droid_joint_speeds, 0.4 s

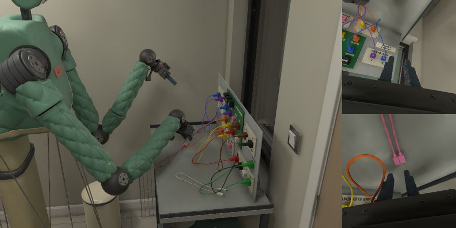R joints 31 10 -54 92 29 -68 4, 743 177 47, 34 43 -84, -78 63 0, 24. L joints 15 -5 7 134 -10 -105 -2, 681 302 337, 65 14 -74, -21 98 0, 24. Torso joints 914. Base. Camera 501 -1434 983, 8 90 -44, 99 -10 -2

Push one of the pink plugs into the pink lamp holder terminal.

[0.02, -0.09, -0.02, -0.19, -0.02, 0.09, -0.04, 0.78, 0.00, 0.00, 0.00, 0.00, 0.00, 0.00, 0.00, 0.79, 0.000, 0.000, 0.000, 0.000]
